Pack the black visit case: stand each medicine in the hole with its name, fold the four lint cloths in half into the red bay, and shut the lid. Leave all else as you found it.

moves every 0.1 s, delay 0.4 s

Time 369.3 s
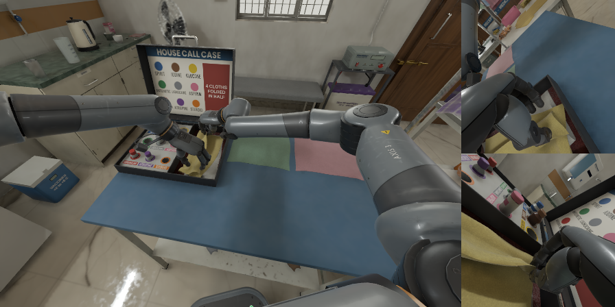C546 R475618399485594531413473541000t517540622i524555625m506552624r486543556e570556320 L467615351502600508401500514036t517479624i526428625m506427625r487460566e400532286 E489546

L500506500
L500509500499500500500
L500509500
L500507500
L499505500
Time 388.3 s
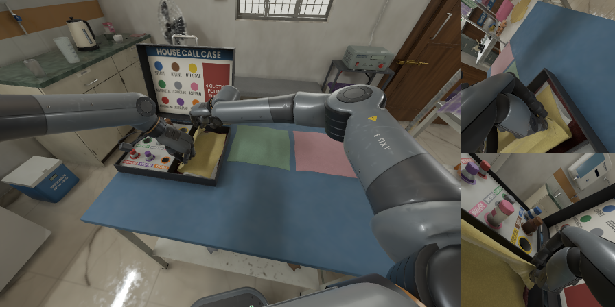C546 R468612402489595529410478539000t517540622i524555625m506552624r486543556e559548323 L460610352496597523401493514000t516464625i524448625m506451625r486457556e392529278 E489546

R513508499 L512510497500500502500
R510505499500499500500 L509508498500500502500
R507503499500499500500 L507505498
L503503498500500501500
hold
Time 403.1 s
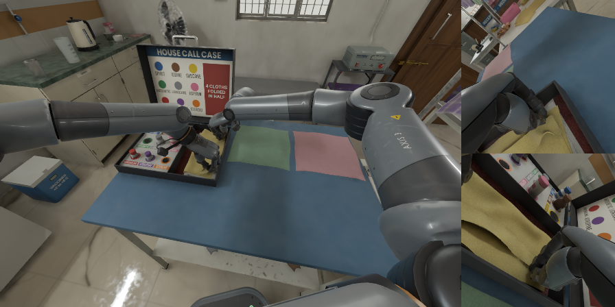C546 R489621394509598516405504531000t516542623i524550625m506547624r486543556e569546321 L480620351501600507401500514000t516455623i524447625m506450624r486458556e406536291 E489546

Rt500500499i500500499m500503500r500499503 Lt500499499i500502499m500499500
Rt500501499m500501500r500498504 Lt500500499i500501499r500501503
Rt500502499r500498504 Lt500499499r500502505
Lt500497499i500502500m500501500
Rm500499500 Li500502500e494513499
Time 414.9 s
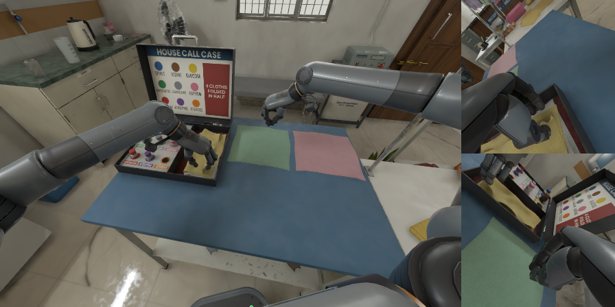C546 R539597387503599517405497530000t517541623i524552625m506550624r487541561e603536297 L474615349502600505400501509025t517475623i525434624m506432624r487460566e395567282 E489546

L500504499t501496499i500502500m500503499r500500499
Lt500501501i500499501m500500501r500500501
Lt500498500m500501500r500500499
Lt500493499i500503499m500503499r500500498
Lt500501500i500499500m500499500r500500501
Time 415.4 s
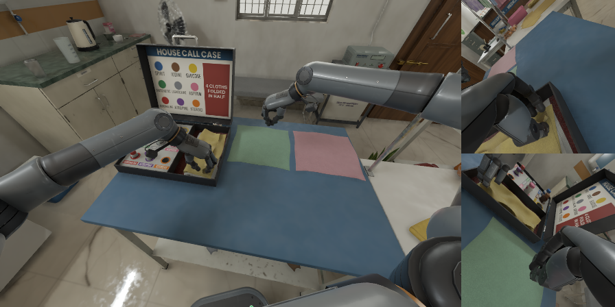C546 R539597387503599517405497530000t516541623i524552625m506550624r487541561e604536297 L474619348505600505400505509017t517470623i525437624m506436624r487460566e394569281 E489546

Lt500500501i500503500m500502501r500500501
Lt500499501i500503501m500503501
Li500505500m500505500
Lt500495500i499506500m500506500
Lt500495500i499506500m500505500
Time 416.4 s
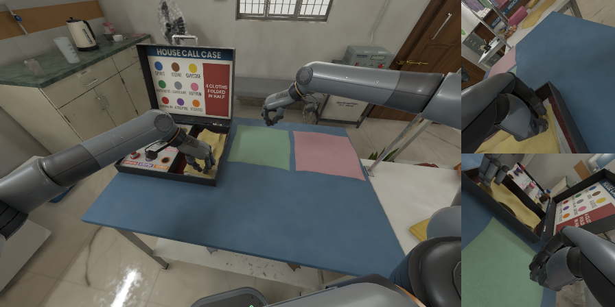C546 R539597387503599517405497530000t516541623i524552625m506550624r487541561e604536297 L474619349506600505401505509003t517464624i524444625m506444625r487460567e394570281 E489546

Lm500502499
Lt501488496i499508497m500505497r500500499
Lt503481493i499512496m500508495r500500497
Lt503477490i499514494m500510494
Lr500500497
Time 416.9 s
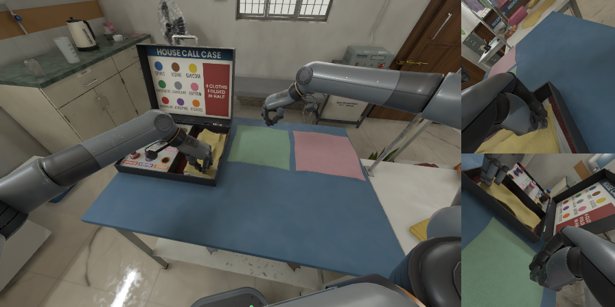C546 R539597387503599517405497530000t516541623i524552625m506550624r487541561e604536297 L474619349506600505401505509000t516461625i524448625m506451625r487460567e394570281 E489546

Lr500500497
Lr500500497
Lt504479492r500500497
Lr500500497
hold
L500498500r500499498
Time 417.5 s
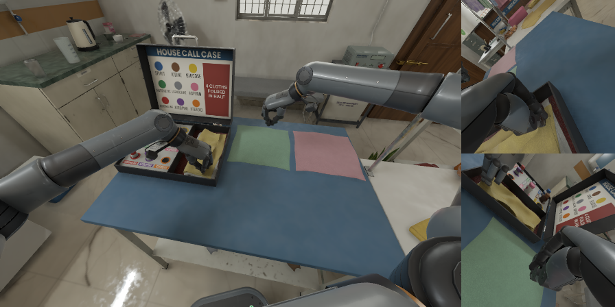C546 R539597387503599517405497530000t516541623i524552625m506550624r487541561e604536297 L474619349506600505401505509000t515458623i524451624m506452624r487460562e394570281 E489546

L500495500
L500492500r500499499
L500491500r500499499
L500491501r500499499
L500491501r500499499
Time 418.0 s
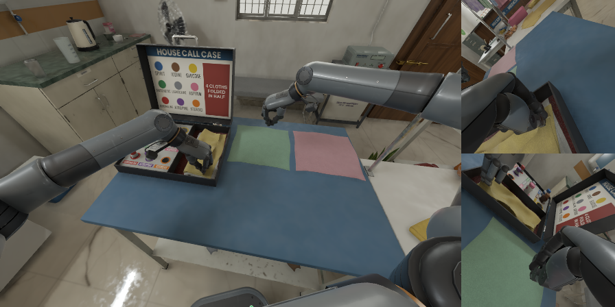C546 R539597387503599517405497530000t516541623i524552625m506550624r487541561e604536297 L474619349506600505401505509000t515458624i524451624m506452624r487460558e394570281 E489546

L500490501t502500500i500501500m500498500
L499490501i500498500m500497500r500501504
L499490501r500502506
L500491501r500502507
L500491500r500501505
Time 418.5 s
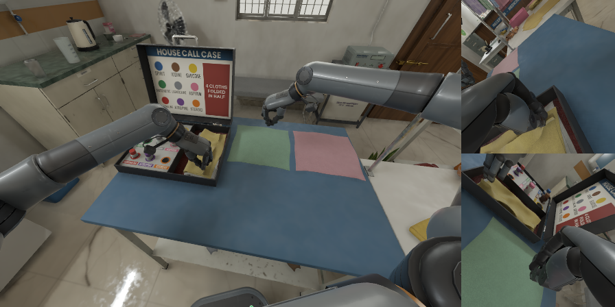C546 R539597387503599517405497530000t516541623i524552625m506550624r487541561e604536297 L474614349506600505401505509000t515458624i524451624m506452624r487458557e394568281 E489546

L500491500t501498499i500498500r500500504
L500493501
L500495501t501498499i500497500
Lt501497499
hold
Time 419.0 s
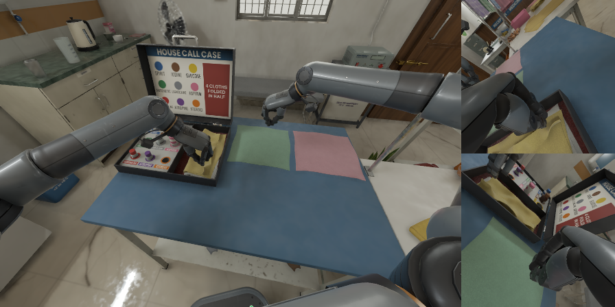C546 R539597387503599517405497530000t516541623i524552625m506550624r487541561e604536297 L474609349506600505401505509000t515460624i524451625m506449624r487460564e394566282 E489546

hold
Li500497500
Li500497500
Li500497500r500500499
Li500497500
Li500497500
Lt501498499i500497500
Li500497500
Li500497500m500501500
Lt501497499i500497500
Lt501496499i500497500r500500499
Li500497500
Lt501497499i500497500
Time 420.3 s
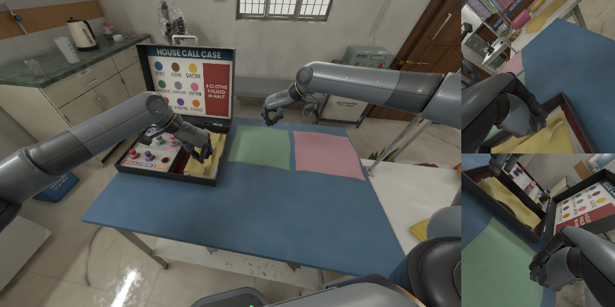C546 R539597387503599517405497530000t516541623i524552625m506550624r487541561e604536297 L474607349506600505401505509000t515460623i524451624m506450625r487460565e394565282 E489546

Li500496500
Li500496500
Li500497500m500501499
Li500497500
Li500497500r500500499
Li500497500
Lt501496499i500497500
Li500496500r500500499
Li500496500
Lt501497499i500496500
Li500496500
Li500496500
Li500497500
Li500497500
Li500497500
Li500496500
Ri500498499 Li500496500r500499499
Li500496500
Li500496500
Li500496500
Li500496500
Li500496500
Li500496500
Li500496500
Li500496500
Li500496500
Li500496500
Li500496500
Li500496500
Li500496500
Li500496500
Li500496500
Li500496500
Li500496500
L500502499t500501499i501491502m500498500r500501501
L500506498500500499500t500508500i501487502m500491501r500501503
L499510498t500513500i502483502m500486501r500501504e499501499
Rt501503499i500497499 L499511498i501486500r500500504
L499512498500500499500t501506500i501493498m500494500
L500513497
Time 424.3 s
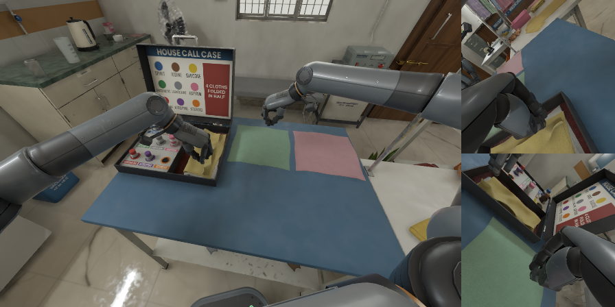C546 R539597387503599517405497530000t516541623i524553625m506550624r487541561e604536297 L474607349506600505401505509000t515461623i524448625m506449624r487459562e394565282 E489546

Rt500502499 L500513498
L500513499
L500513499t501499501i500501500
L500512499
L500509500
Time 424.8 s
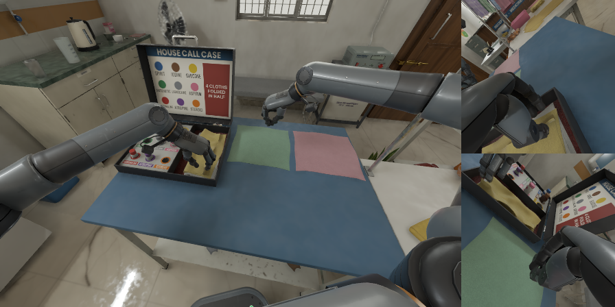C546 R539597387503599517405497530000t517542623i524553625m506550624r487541561e604536297 L474614348507600505401507509021t516473623i525434625m506436625r487460567e393568280 E489546

L500506500t501499500
L500503500
Lt500499500
hold
hold
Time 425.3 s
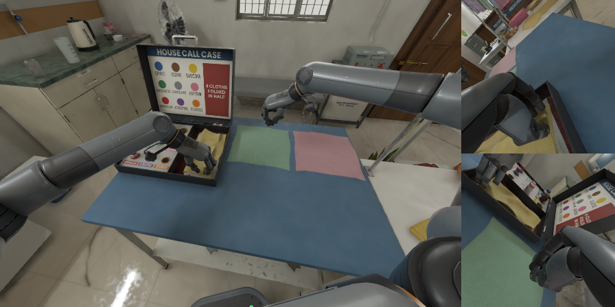C546 R539597387503599517405497530000t517541623i524552624m506550624r487541561e604536297 L474620348507600505401507509020t516472624i525435625m506436625r487459567e394571280 E489546

Lt500495500i499507500m500505500
Lt500494500
Lt500494500i499508499m500506500
Lt500495500i499508499m500506500
Lt500495500m500506500
Lt500495500i499505500m500506500
Lt500494500i500505500m500506500
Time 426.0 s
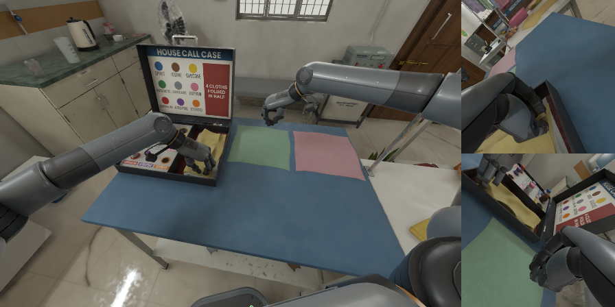C546 R539597387503599517405497530000t517541623i524552624m506550624r487541561e604536297 L474621348507600505401507509010t517466624i525441625m506440625r487459567e394571280 E489546

Lt500494499i499506499m500506499
Lt500492499m500506499
Lt501490497i500506498m500505497r500500499
Lt502481494i499509497m500508496r500500497
Lt503474490i499513495m500512493
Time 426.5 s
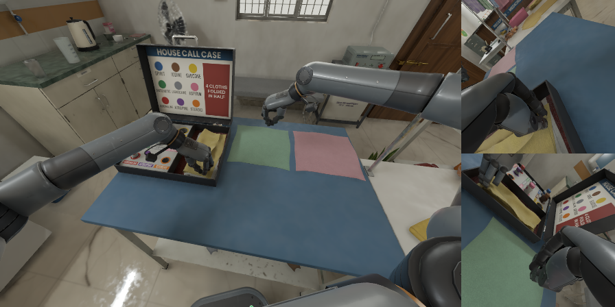C546 R539597387503599517405497530000t517541623i524552624m506550624r487541561e604536297 L474621348507600505401507509000t517462625i524447625m506448626r487459567e394571280 E489546

Lr500500497
Lr500500497
Lr500500497
Lr500500497
Lr500500497
L500499500
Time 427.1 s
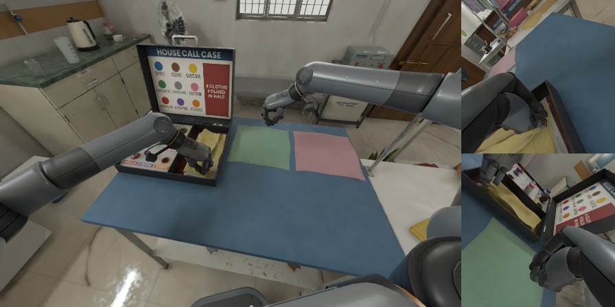C546 R539597387503599517405497530000t517541623i524552624m506550624r487541561e604536297 L474621348507600505401507509000t517460625i524450625m506450625r487459563e394571280 E489546

L500497500r500499497
L500493500
L501491501
L501490501r500499499
L500489501
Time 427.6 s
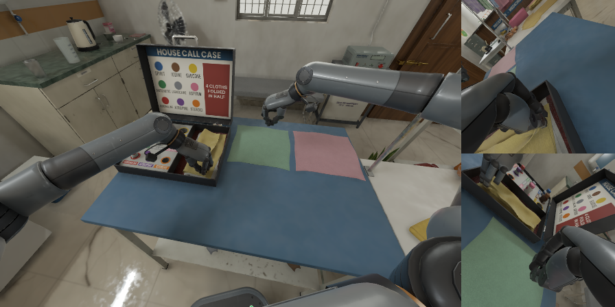C546 R539597387503599517405497530000t517541623i524552624m506550624r487541561e604536297 L474621348507600505401507509000t517460625i524450625m506450625r487459559e394571280 E489546

L500489501
L501490501i499512495m500511494
L500490501500500501500
L500489501
L501489501
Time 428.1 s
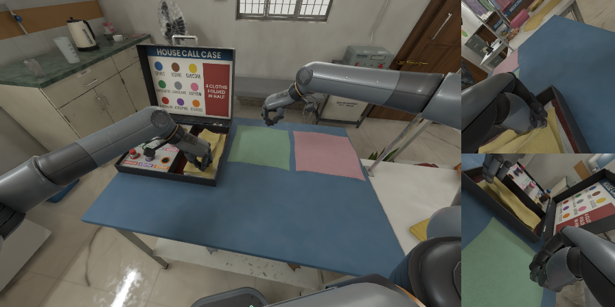C546 R539597387503599517405497530000t517541623i524552624m506550624r487541561e604536297 L474615348507600505401507509000t516460625i524450625m506450625r486458557e394569280 E489546

L501490500
L500491500
L500493501
L500496501
Le500496501
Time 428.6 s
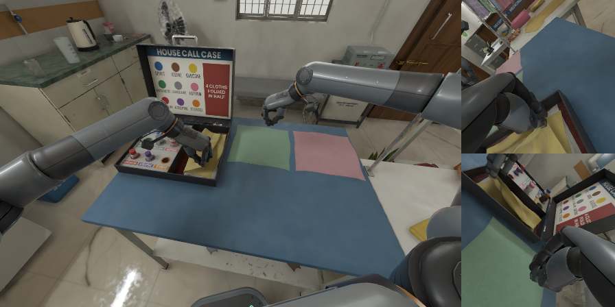C546 R539597387503599517405497530000t517541623i524552624m506550624r487541561e604536297 L474610349506600505401506509000t516459625i524450625m506451625r486458557e394567281 E489546

hold
hold
hold
hold
L500499499500500504500
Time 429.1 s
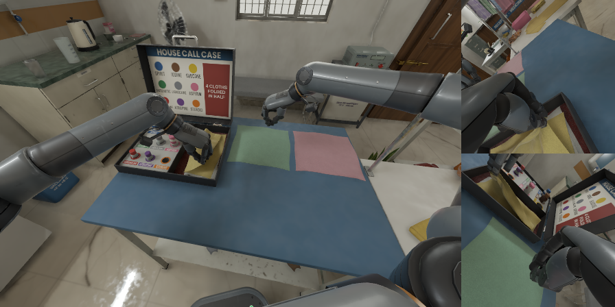C546 R539597387503599517405497530000t517541623i524552624m506550624r487541561e604536297 L474607349506600505401506509000t516459625i524450625m506451625r486458557e394565282 E489546

L500498499501500507500
L500497500503500510500
L499497500503501512500
L499497499503501512500
L499497499503500512500
L500497500503500512500
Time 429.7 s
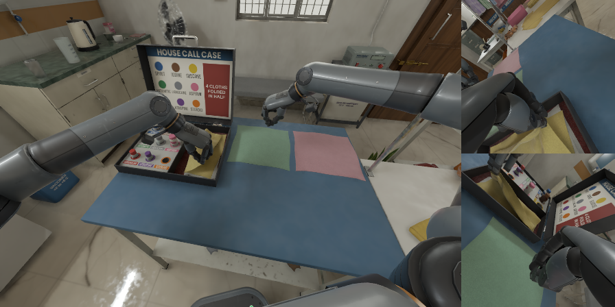C546 R539597387503599517405497530000t517541623i524552624m506550624r487541561e604536297 L474607349499600506400499509000t516459625i524450625m506451625r486458557e395563283 E489546

L500497500503500513500
L500497499503500513500
L499497499503501513500
L499497500503501512500
L499498499503500512500
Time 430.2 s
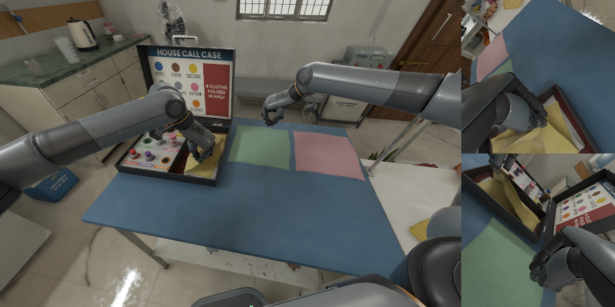C546 R539597387503599517405497530000t517541623i524552624m506550624r487541561e604536297 L473605349476596512403475508000t516459625i524449625m506451625r486458557e398558286 E489546

L499498499503500513500
L499498500503500513500
L499498500503500512500e512488507
L499497500502501512500
L499498500502501509500
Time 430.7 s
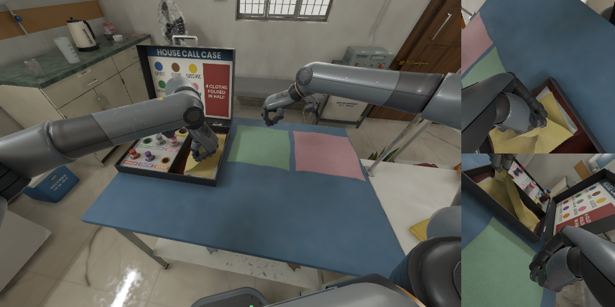C546 R539597387503599517405497530000t517541623i524552624m506550624r487541561e604536297 L472604349454587517412452507000t516459624i524450625m506451625r486458557e403552290 E489546

L500500499502500506500
L500500499501500503500
hold
hold
hold
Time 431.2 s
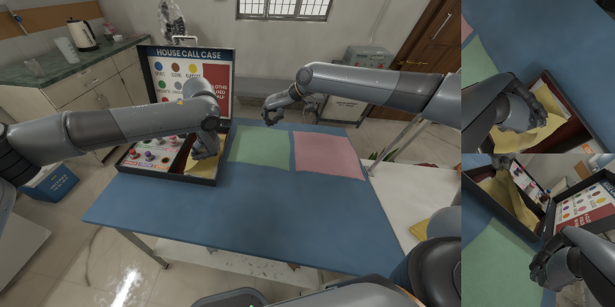C546 R539597387503599517405497530000t517541623i524552624m506550624r487541561e603536297 L470602349437575521424435504000t516458624i524449625m506451625r486458557e409547294 E489546

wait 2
R491499501t500501500i500499500m500501500r500500501 L500500500499500497500
R482499503t500493501i501507501m500509501r500500503 L500500500499500494500
R475499505501500500500t500485501i501514501m500516501r500499505e488497512 L499500501499500491500
R470498506t500483501i502517500m500518500r500499505 L499501501498500489500
R468497506 L499501500498500488500
R468499506501500500500 L499501500498500488500
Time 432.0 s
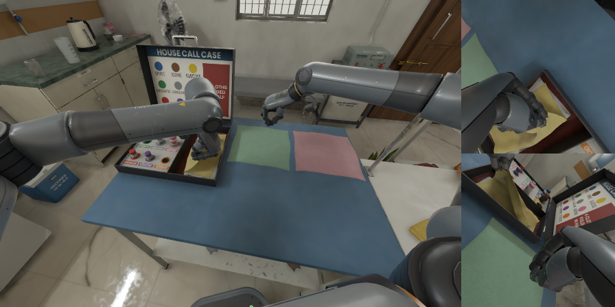C546 R537597387503599517405497531000t516541623i524552625m506550624r487541561e603536298 L471602349437575521424435505000t516458624i524449625m506451625r486458557e409547294 E489546

R469500506 L500500501498500488500
R469501506501500500500m500501500 L500500501498500488500
R468502506 L499501500498500488500
R469504507501500500500e478501514 L499501500498499488500
R469506506e477500513 L499501501498499488500
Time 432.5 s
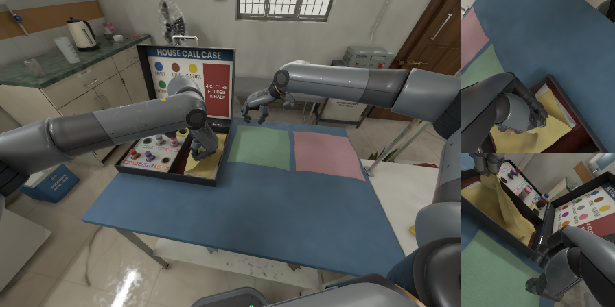C546 R522597391503598518405497531030t516524624i526570625m506570624r487540567e595536306 L471603349454587519413452507000t516458624i524449625m506452624r486458557e403551291 E489546

R469508506501500500500 L499502501498500488500
R470509506501500500500 L499501501498500489500
R471509506 L500501500498500489500
R470509506501500500500 L500501500498500488500
R471509506 L499501500498500488500
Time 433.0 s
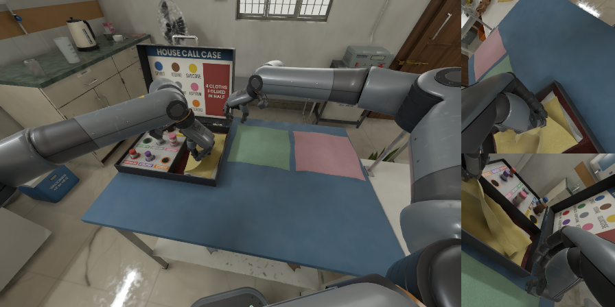C546 R504598395503598519405497530032t516523624i526571625m506571625r487540567e584537313 L472603350475596515404473508000t516458624i524450625m506452624r486458557e397556286 E489546

R478507504501500500500 L499501501498500491500
R486504502 L500501501499500494500
R494501501
L501500499
R500500500
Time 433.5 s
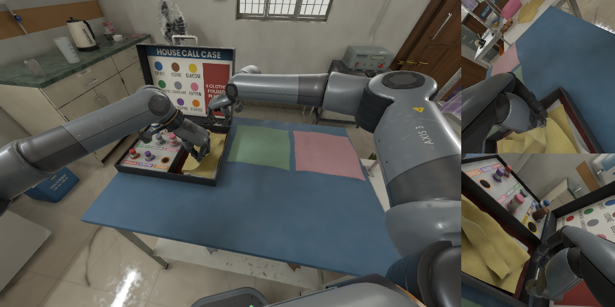C546 R488603398504598519405498531032t516523624i526571625m506571625r487540567e570541320 L472604350496599511400495508000t516458624i524450625m506452624r486458557e393561282 E489546

hold
hold
hold
hold
hold
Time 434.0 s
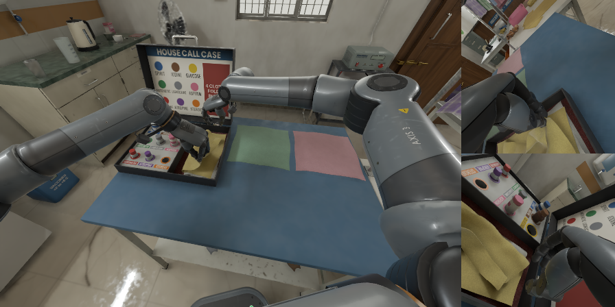C546 R484605399504598520405497530032t516523624i526571625m506571625r487540567e567542321 L472605350502599511400501508000t516458624i524450625m506452624r486458557e392563281 E489546

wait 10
L502502498
L505505496
L507508494e500500500
L508509493
L508510494
L507512494
L506513495
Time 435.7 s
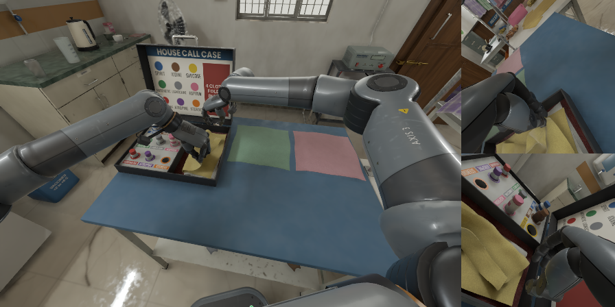C546 R484605399504598520405497530032t516523624i526571625m506571625r487540567e567542321 L473606349502599511400501509000t516458624i524450625m506452624r486458557e393563281 E489546

L505513496
L505513496
L505513497
L504510498
L502506499
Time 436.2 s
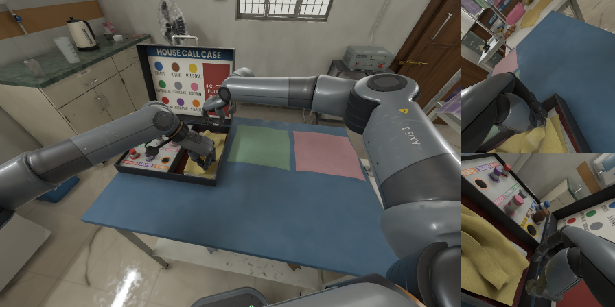C546 R484605399504598520405497530032t516523624i526571625m506571625r487540567e567542321 L477612346502599511400501508000t516458624i524450625m506452624r486458557e393565281 E489546

L501503499
hold
hold
hold
hold
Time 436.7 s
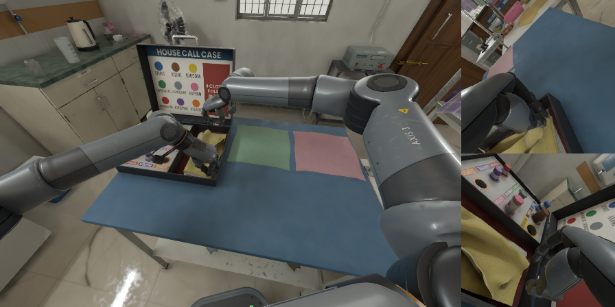C546 R484605399504598520405497530032t516523624i526571625m506571625r487540567e567542321 L479618345501599510400501508000t516458624i524450625m506452624r486458557e394568281 E489546

R501502497t500507500i499494500m500495500
R502504494498500500500e502496499
R502507492497500500500i499494500m500495500e502497499
R502508490497500499500t500506500i499494500m500495500
R503509489497500499500t500505500i499494500m500495500
R503509490497500499500t500506500i499493500m500495500
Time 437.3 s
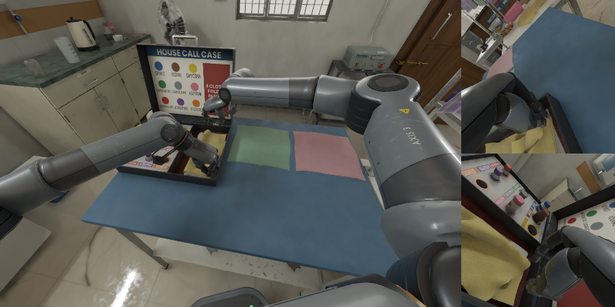C546 R484606398504598520405497531026t516526624i525568625m506568625r487540567e567542321 L479618345502599511400501508000t516458624i524450625m506452624r486458557e394568280 E489546

R504510490496500499500t500506500i499493500m500495500
R503510490496500500500t500506500i499493500m500495500
R502510491497500500500t500506499i499494499m500495500
R502511492t500505499m500495500
R501513493499500500500m500495500
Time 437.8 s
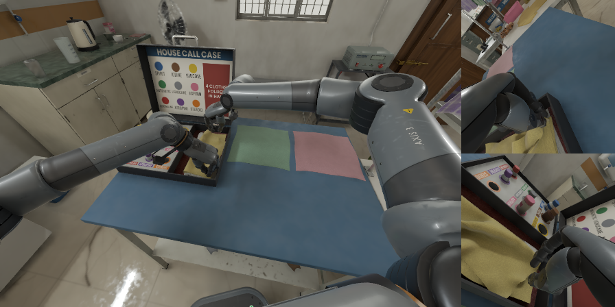C546 R485610393505599514405500531009t516535624i524558625m506561625r487540567e569541320 L479618345502599511400501508000t516458624i524450625m506452624r486458557e394568280 E489546

R501513494t501503499i500497499m500499499
R501514495t501508497i500495498m500498498r500500498
R501513496t501504499i500497499m500500499r500500497
R501510497r500500497
R501506498r500500497
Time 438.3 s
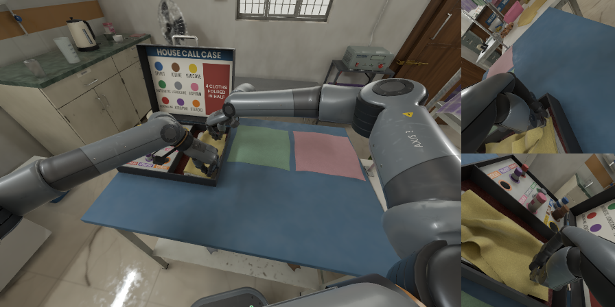C546 R486617388505599510405502531000t516541624i524552625m506553625r487540567e571544320 L479618345502599511400501508000t516458624i524450625m506452624r486458557e394568281 E489546

R500503498r500501498
R500501499r500501498
hold
hold
R500500502
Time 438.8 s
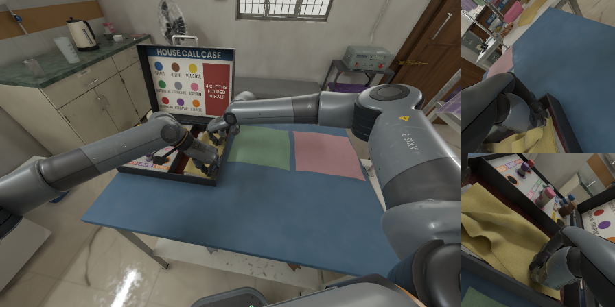C546 R487622386505599510405502531000t516542623i524552625m506553624r487540563e572546320 L479618345502599511400501508000t516458624i524450625m506452624r486458557e394568280 E489546

R499501505
R499501506t501506498i500494498m500499499
R498500507t502512496i499491497m500496498r500500499
R498500509t502515494i499490496m500495497r500501498
R498500509i499490497m500495498r500500497
R498500508r500501497e492501502
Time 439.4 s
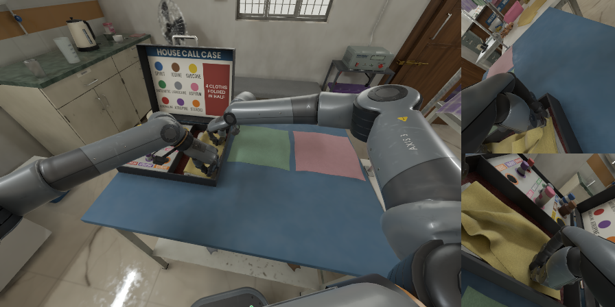C546 R487623387505599510405502531000t516542623i524552625m506553624r487541561e571547320 L479618345502599511400501508000t516458624i524450625m506452624r486458557e394568281 E489546

R499500508e492500502
R499499509t503514495r500501498 L500500500
R498500509
R498499509i499491496m500496498
R499500508
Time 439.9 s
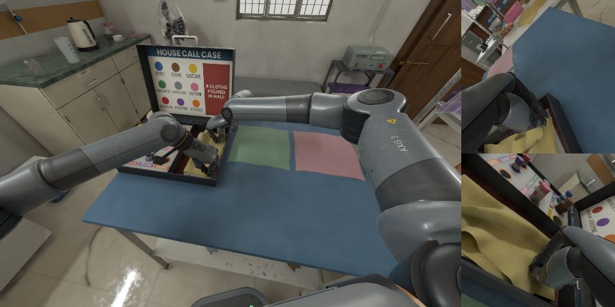C546 R486623392505599509405502531000t516543623i524551625m506552623r487542558e567549321 L479619345501599511400501508000t516458624i524450625m506452624r486458557e394568280 E489546

R499499509t503515494i499490496
R499500508
R498500506
R499500504
R500500502m500495498
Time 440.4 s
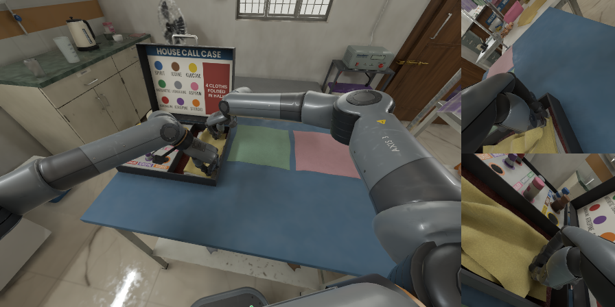C546 R485622397505599510405502531000t515543623i524551625m506551623r486542557e563550322 L479618345501599511400501508000t516458624i524450625m506452624r486458557e394568281 E489546

hold
hold
hold
hold
hold
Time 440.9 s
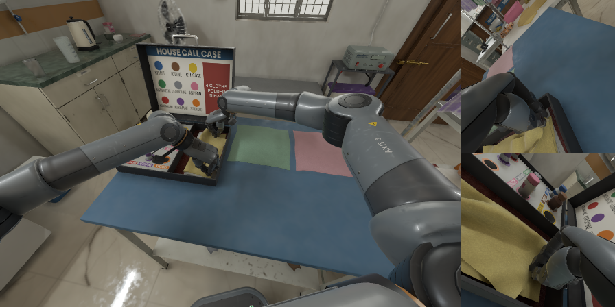C546 R485622400505599510405502531000t515543623i524551625m506551623r486542557e560552322 L479618345502599511400501508000t516458624i524450625m506452624r486458557e394568281 E489546

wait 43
R500496499
R500492497
R501491494
R503493489
R504496486
R503499485t503512496i499492497m500497498
R503500485t502506498i500497498m500499500r500501498e511489497
R504501485t501501499i500499499m500502501r500501500e511490497
